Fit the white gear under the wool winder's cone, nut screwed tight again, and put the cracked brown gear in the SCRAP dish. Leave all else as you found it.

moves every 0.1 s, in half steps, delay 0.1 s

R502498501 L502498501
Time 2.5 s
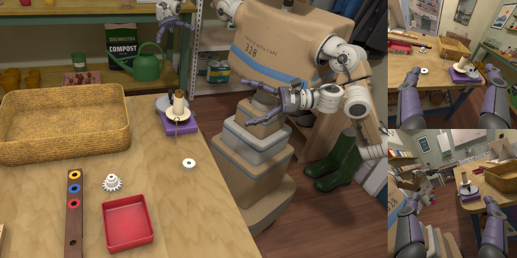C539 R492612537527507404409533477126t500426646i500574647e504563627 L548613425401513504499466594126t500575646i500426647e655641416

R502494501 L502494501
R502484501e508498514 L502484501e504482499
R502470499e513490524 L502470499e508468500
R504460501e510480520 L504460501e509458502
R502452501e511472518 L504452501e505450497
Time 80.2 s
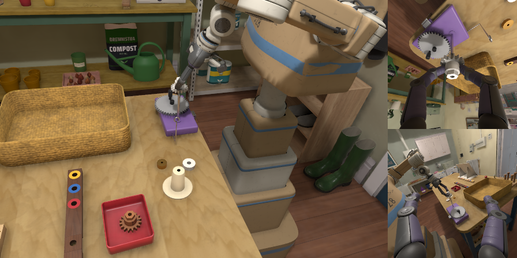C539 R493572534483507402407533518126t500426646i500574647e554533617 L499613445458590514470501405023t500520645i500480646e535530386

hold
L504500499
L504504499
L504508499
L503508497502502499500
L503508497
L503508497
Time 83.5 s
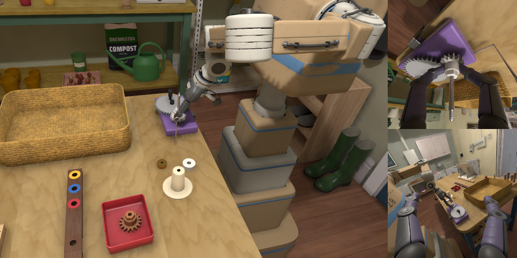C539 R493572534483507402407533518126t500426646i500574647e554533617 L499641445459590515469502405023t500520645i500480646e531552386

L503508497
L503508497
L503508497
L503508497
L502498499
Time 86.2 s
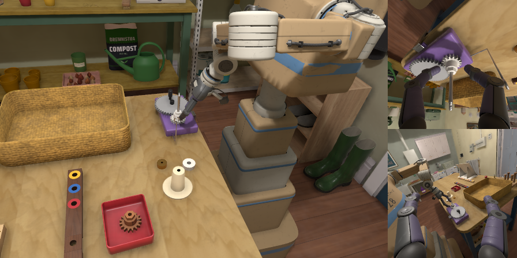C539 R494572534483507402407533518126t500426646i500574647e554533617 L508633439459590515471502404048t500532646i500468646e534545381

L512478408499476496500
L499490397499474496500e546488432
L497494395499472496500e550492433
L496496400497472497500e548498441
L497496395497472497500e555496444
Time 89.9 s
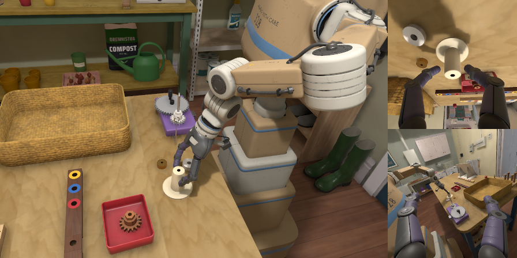C539 R493572534483507402407533518126t500426646i500574647e554533617 L501643380463592491524500403047t500532646i500468646e559551351

Lt500496500
Lt500496500i500505500
Lt500496500i500505500
Lt500496500
Lt500496500i500505500
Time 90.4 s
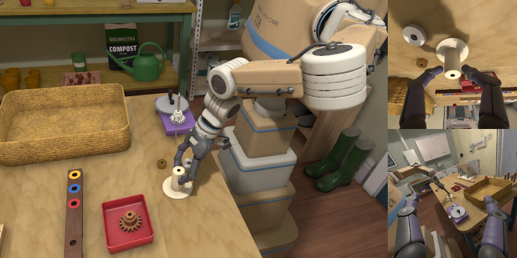C539 R493572534483507402407533518126t500426646i500574647e554533617 L501643380463592491524500403033t500525646i500475646e559551351

Lt500496500i500505500
Lt500500501i500501500
Lt500496499i500508498
Lt500490497i500515495
Lt500487495i500519493
L502486499
L502462499t500486496i500520493
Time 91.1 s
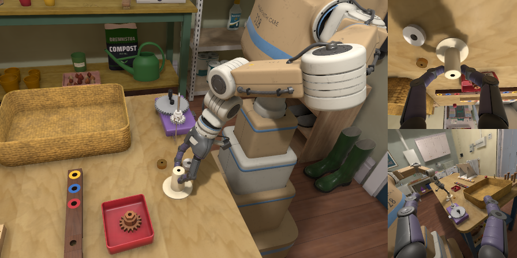C539 R493572534483507402407533518126t500426646i500574647e554533617 L501642380463592491524500403027t500523645i500478646e559550351

L502434499500506500500t500487496
L502412499500512500500
L502400499500516500500
L502396499500522500500e530446496
L502396508499526498500
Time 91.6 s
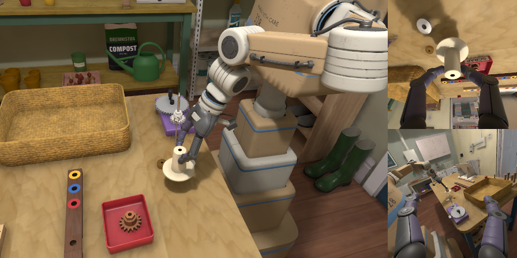C539 R494572534483507402407533518126t500426646i500574647e554533617 L501619380461592496512500401027t500522646i500479646e566539349

L502402524499528498500
L501424549500526500500
L500450577500522500500
L498472594500518500500
L500490599500516500500e447474548
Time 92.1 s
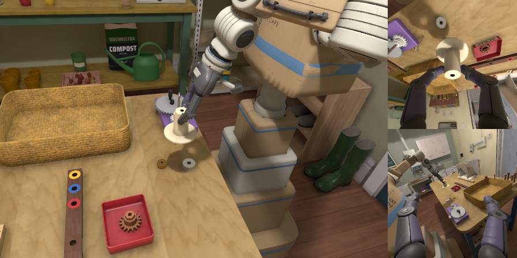C539 R493572534483507402407533518126t500426646i500574647e554533617 L500601396461592504490500401027t500522646i500479646e562528355

L501498601500514500500e444476554
L501498601502514499500e444480561
L501498601502514499500e445484565
L500498599502514499500e450488567
L502500599502514499500e453492571
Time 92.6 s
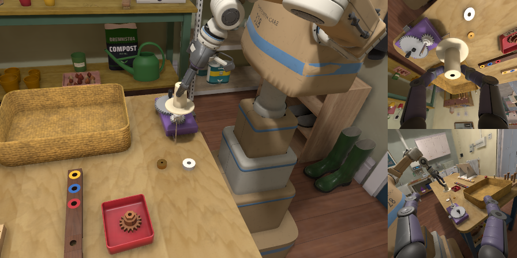C539 R493572534483507402407533518126t500426646i500574647e554533617 L499602425463592509476500403027t500522646i500479646e547522372

L501500595501512502500e458494574
L502502582501510502500e464498568
L502508560e474502550
L501508535
L503504512
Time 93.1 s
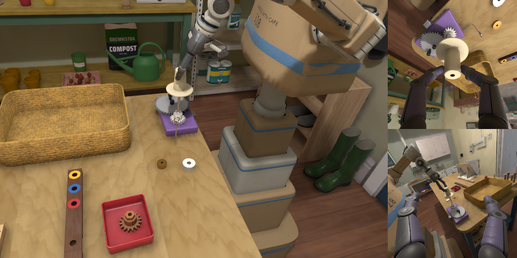C539 R493572534483507402407533518126t500426646i500574647e554533617 L499604445463592511470499405027t500522646i500479646e539521389

hold
hold
hold
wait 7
L503496497
hold
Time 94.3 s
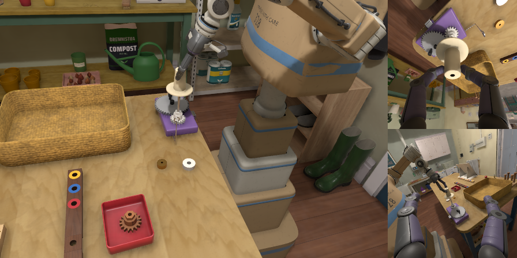C539 R493572534483507402407533518126t500426646i500574647e554533617 L499604445463592511470500405027t500522646i500479646e539522388

hold
hold
L502500499
L502506499502500499500
L504508499
L504508499
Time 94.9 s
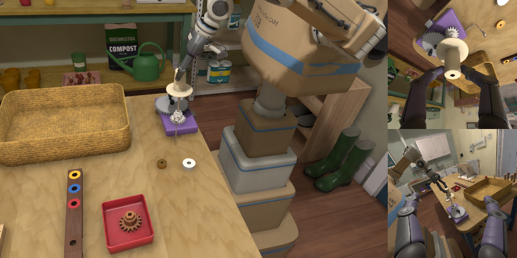C539 R493572534483507402407533518126t500426646i500574647e554533617 L499605445464592512470501405027t500522646i500479646e538523388

L504508499
L503508497
L503508497501502502500
L502510499
L502510499
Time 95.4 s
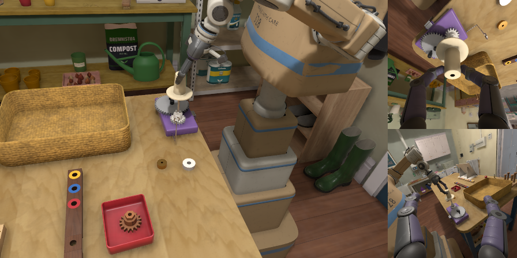C539 R493572534483507402407533518126t500426646i500574647e554533617 L499608445463592513469501405027t500522646i500479646e537525388

L502508499
L504508499
L503508497
L503508497
L504508499
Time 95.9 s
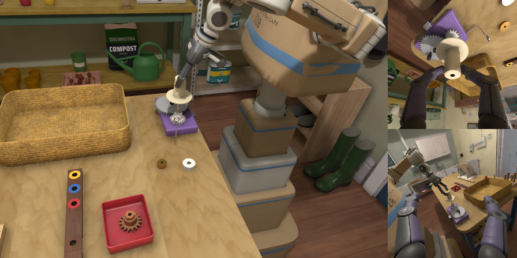C539 R493572534483507402407533518126t500426646i500574647e554533617 L499611445463592513469501405027t500522646i500479646e536527388

L504506499
hold
hold
hold
L501512498
L501526498
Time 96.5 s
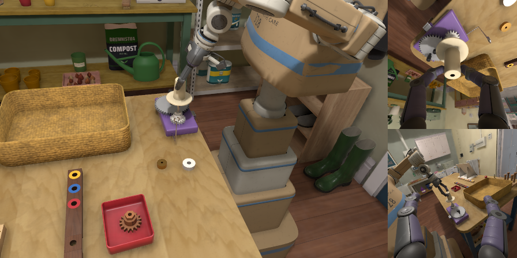C539 R494572534483507402407533518126t500426646i500574647e554533617 L499614445463592513469501405027t500522646i500479646e535529388

L503534497
L503538497
L503536497
L504526499
L503514497
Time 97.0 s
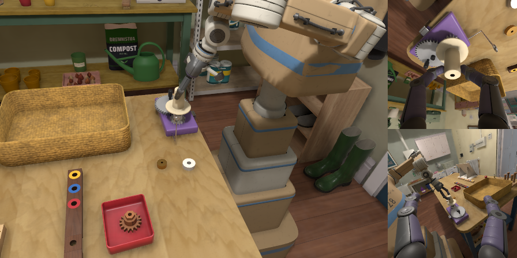C539 R493572534483507402407533518126t500426646i500574647e554533617 L499623445463592513469501405027t500522646i500478646e533536389

hold
L503498497
hold
hold
L503502497
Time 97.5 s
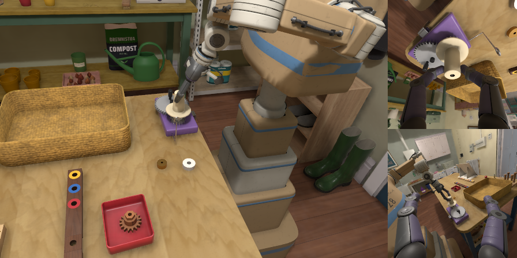C539 R493572534483507402407533518126t500426646i500574647e554533617 L499624445463592513469501405027t500522646i500478646e533536388

L503506497
L504508499
L504508499
L503508497
L503508497
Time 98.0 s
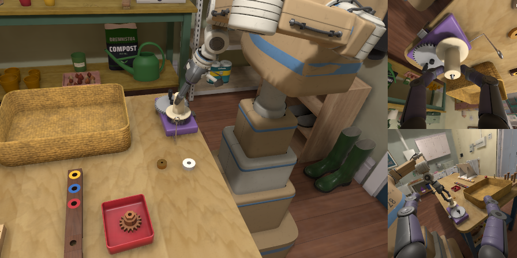C539 R493572534483507402407533518126t500426646i500574647e554533617 L499627445463592513469501405027t500522646i500478646e532538389

L503508497
L504508499
L504506499
hold
L503498497
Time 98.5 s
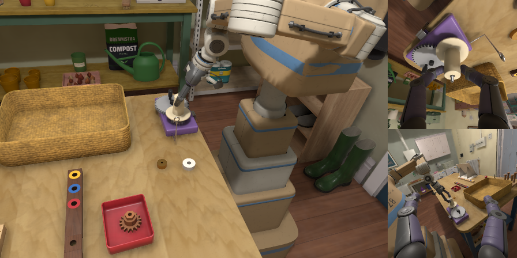C539 R494572534483507402407533518126t500426646i500574647e554533617 L499628445463592513469500405027t500522646i500478646e532539389

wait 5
L504498499
hold
hold
hold
Lt500492497i500512496
Lt500499500i500502500
L501498498t500502500i500498500
Lt500504500i500496500
Lt500508500i500492500
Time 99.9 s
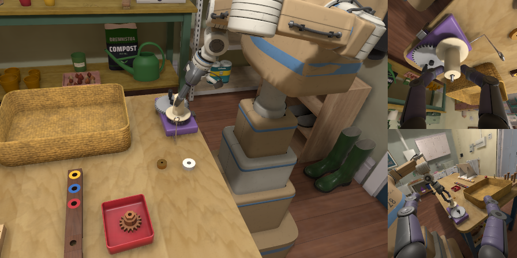C539 R493572534483507402407533518126t500426646i500574647e554533617 L499628445463592513469500405032t500525646i500476647e532539389

Li500492500
Li500495500
hold
L508488498
L519470493
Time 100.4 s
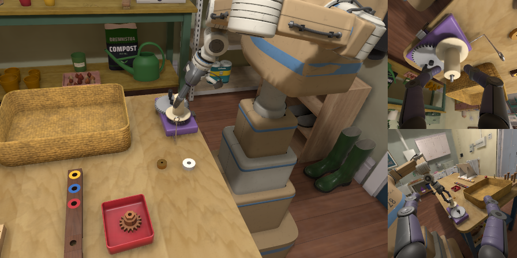C539 R493572534483507402407533518126t500426646i500574647e554533617 L499627445463592513469501405045t500531646i500469647e532538389

L526450483501498498500
L523440463500492494500
L509446440500486492500
L484470419500478485500
L464490404499472482500
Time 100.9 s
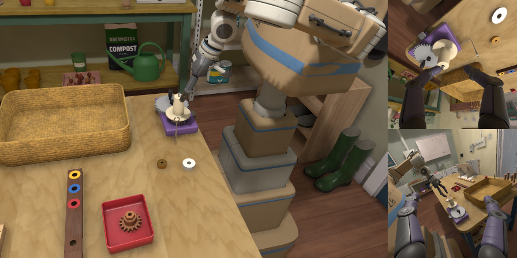C539 R494572534483507402407533518126t500426646i500574647e554533617 L500615429470595509482503402045t500531646i500469647e539531378

L454498400499472482500
L457504404499472482500e510504483
L461516409499470480500
L463534417499468480500
L472560435497470482500
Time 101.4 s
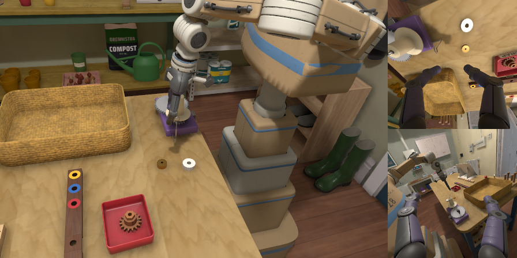C539 R493572534483507402407533518126t500426646i500574647e554533617 L490619407486599503508504400046t500531646i500469647e541534373

L484582455498472484500
L493598473498474486500
L497592488499480488500
L501572496498486492500
L503548497499490496500
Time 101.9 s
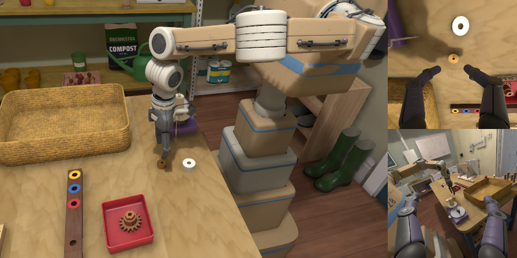C539 R493572534483507402407533518126t500426646i500574647e554533617 L487643399499600500530501404046t500531646i500469647e534550380

hold
L502502499
hold
L502498499500500500500
hold
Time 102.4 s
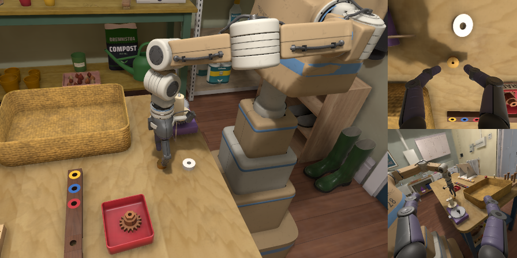C539 R493572534483507402407533518126t500426646i500574647e554533617 L487646399500600500532500405046t500531646i500469647e533552381

hold
L504498499
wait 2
L505516497
L507532496498502501500
L507534496
L504528499500502500500
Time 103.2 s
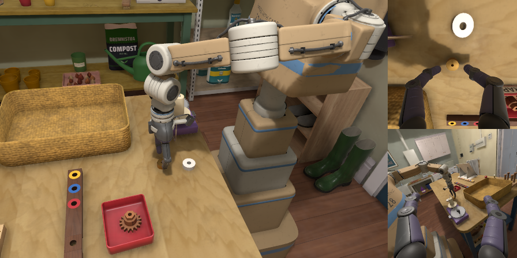C539 R493572534483507402407533518126t500426646i500574647e554533617 L488652399500600500531499405046t500531646i500469647e533556382

L502516499
L504504499
hold
hold
Lt500495500i500505500
hold
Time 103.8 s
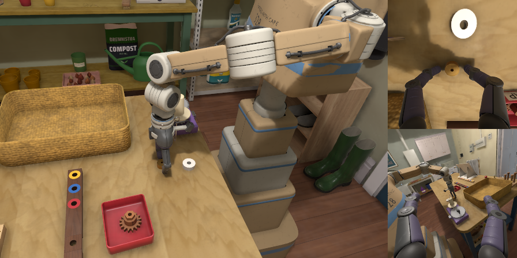C539 R493572534483507402407533518126t500426646i500574647e554533617 L488654399500600500530500405046t500531646i500469647e532557382

Lt500495500i500505500
Lt500495500i500505500
Lt500495500i500505500
Lt500495500i500505500
Lt500496500i500505500
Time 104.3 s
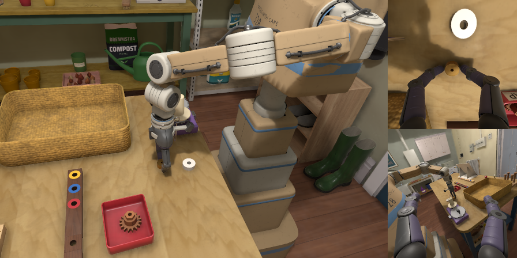C539 R493572534483507402407533518126t500426646i500574647e554533617 L488654399500600500530500405030t500523646i500476647e532557382

Lt500496500i500505500
Lt500499500i500502500
Lt500495498i500509497
Lt500490496i500516494
Lt500487495i500520492
L504484499501498502500
L504462499501492502500e501472496
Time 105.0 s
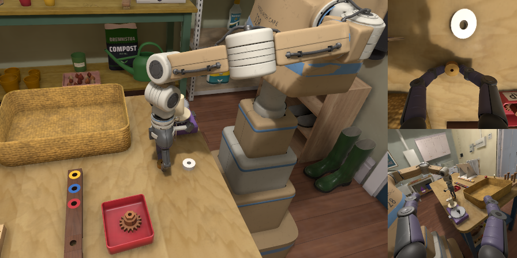C539 R493572534483507402407533518126t500426646i500574647e554533617 L488654399500600500530500405023t500520646i500479646e533557381

L502438499500482500500t500487495
L502414499500472500500
L504404499500468500500
L504398499500466500500e509432504
L506404507499466498500e508432514
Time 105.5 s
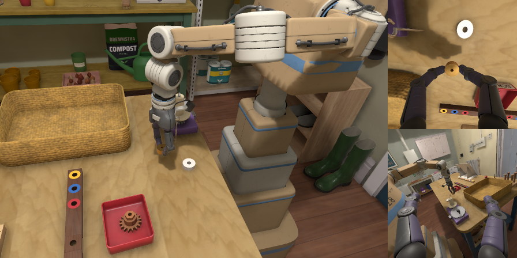C539 R493572534483507402407533518126t500426646i500574647e553533617 L488634399499600500551500414023t500519645i500479646e535542379

L508408521499464498500e508434523
L511424541502464499500e504440530
L518444559502466499500e500452537
L520462575500468500500e495468543
L524482589499470498500e486486549
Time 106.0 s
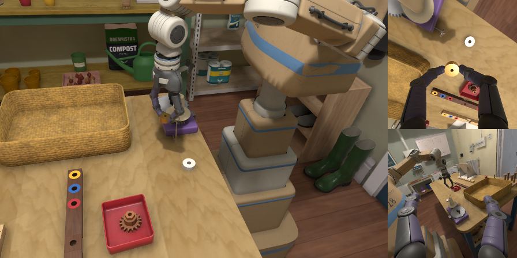C539 R493572534483507402407533518126t500426646i500574647e554533617 L490614410499600500576500435023t500519645i500479646e537527386

L524494595502472499500e486490554
L524500595502474499500e486494556
L526500595500474500500
L526498595500474500500
L520504573502476499500
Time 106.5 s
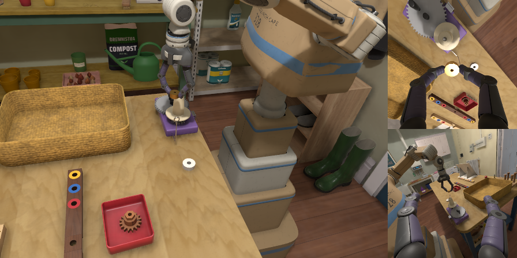C539 R493572534483507402407533518126t500426646i500574647e554533617 L496613437500600499590500457023t500519645i500479646e532527402

L513516542502480499500
L508516514502486501500
L505506503
L502500499
hold
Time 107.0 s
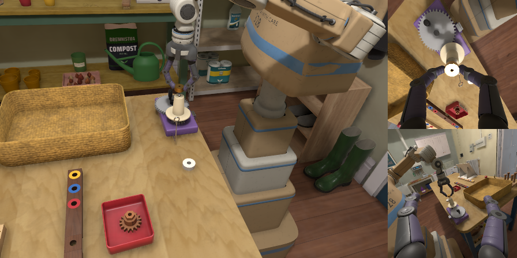C539 R493572534483507402407533518126t500426646i500574647e554533617 L498616446500600500595500469023t500519645i500479646e531530405

hold
hold
hold
hold
L503498497
L505502497
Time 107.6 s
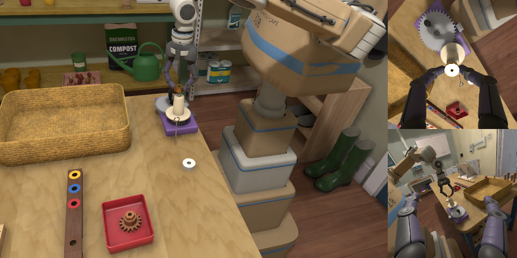C539 R493572534483507402407533518126t500426646i500574647e554533617 L498616446500600500595500469023t500519645i500479646e531530405

L506506498
L506508498498500501500
L504508499
L504506499500500500500
L503506497
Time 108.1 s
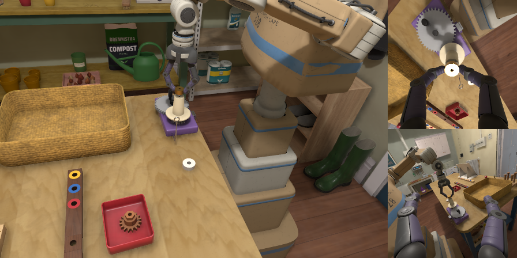C539 R493572534483507402407533518126t500426646i500574647e554533617 L498619446500600499595500469023t500519645i500479646e530531405

L503508497
L504508499
L504506499
L503508497
L503496497
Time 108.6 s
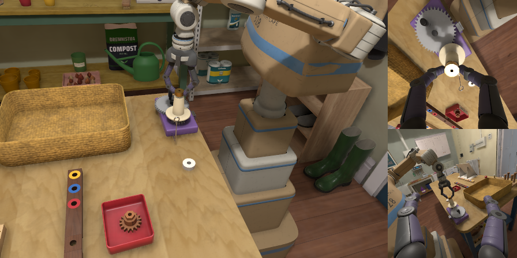C539 R494572534483507402407533518126t500426646i500574647e554533617 L498621446500600500595500469023t500519645i500479646e530533405

hold
hold
hold
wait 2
L503498497500546500500
L503498497500592500500
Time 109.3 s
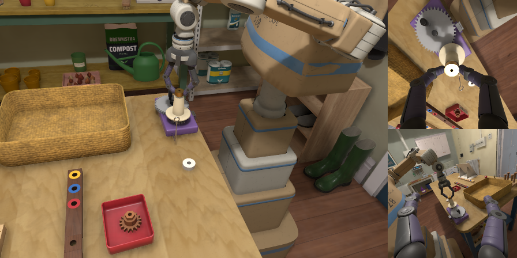C539 R493572534483507402407533518126t500426646i500574647e554533617 L498620446500600500590500455023t500519645i500479646e530532405

L503498497500606500500
L503498497500610500500e508476514
L503498497500612500500
L503498497499610498500
L503498497499610498500
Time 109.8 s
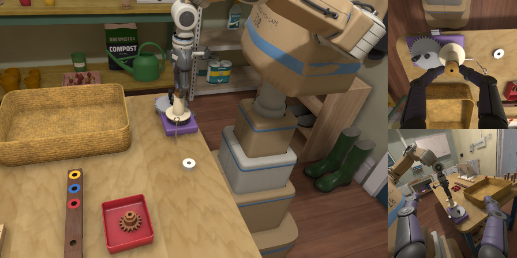C539 R493572534483507402407533518126t500426646i500574647e554533617 L498620445500600499508499400023t500519645i500479646e532526408

L503498497500610500500e509478518
L503498497502608499500
L503498497500610500500
L503498497500608500500e504492514
L503498497500612500500e500500508
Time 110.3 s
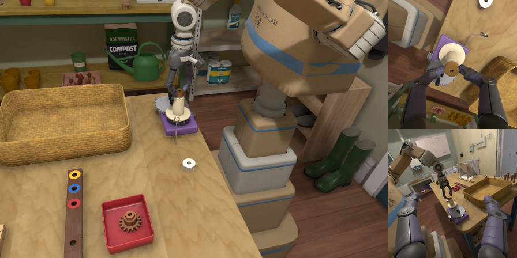C539 R493572534483507402407533518126t500426646i500574647e554533617 L498620445500600500412500453023t500519645i500479646e534521411

L503500497500608500500e497504505
L503498497500608500500e497504505
L503498497500610500500e497506503
L503500497500608500500e497508503
L503500497500610500500
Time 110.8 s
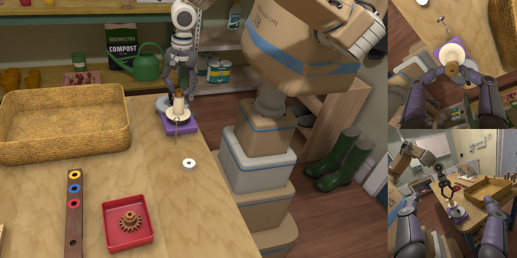C539 R493572534483507402407533518126t500426646i500574647e554533617 L498620445500600500410500543023t500519645i500479646e534522411

L503498497500612500500e498502507
L503498497499610498500e494510502
L503500497499608498500
L503500497500610500500e499502504
L503498497500610500500e498506501
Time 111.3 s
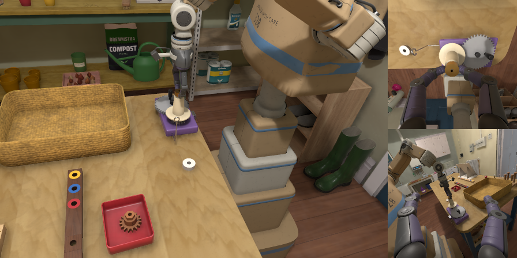C539 R493572534483507402407533518126t500426646i500574647e554533617 L498620446500600499491501600023t500520645i500480646e534521412

L503500497502612499500e499504502
L503500497502610499500e499502504
L505498497500612500500
L505500497500600500500
L503500497500562500500
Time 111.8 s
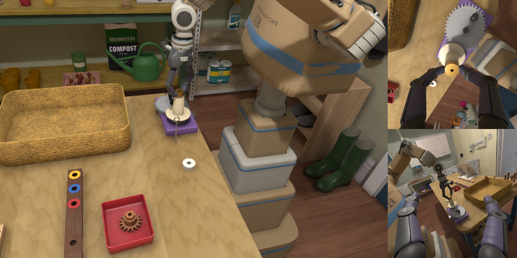C539 R493572534483507402407533518126t500426646i500574647e554533617 L498620446500600500584500554023t500520645i500480646e535520413

hold
hold
hold
L503498497500500500500
hold
hold
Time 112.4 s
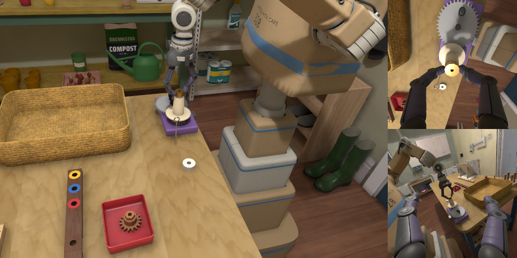C539 R493572534483507402407533518126t500426646i500574647e554533617 L498620446500600500587500550025t500521646i500479646e535519414

hold
Lt500492498i500511497
Lt500499500i500502500
Lt500502500i500498500
Lt500504500i500496500
hold
L502498499
Lt500502500
Lt500502500i500499500
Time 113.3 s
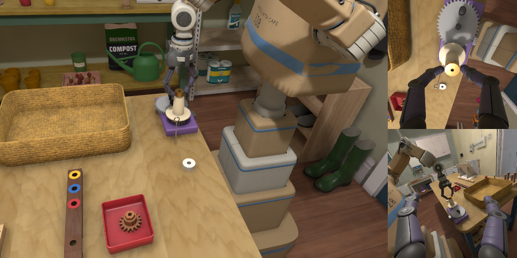C539 R493572534483507402407533518126t500426646i500574647e554533617 L498620446500600500587500550032t500524646i500475646e535519414

L504498499500482500500
L504498499500442500500
L501498498501408502500t500501500i500499500
L501498498499396502500
L504498499500394500500
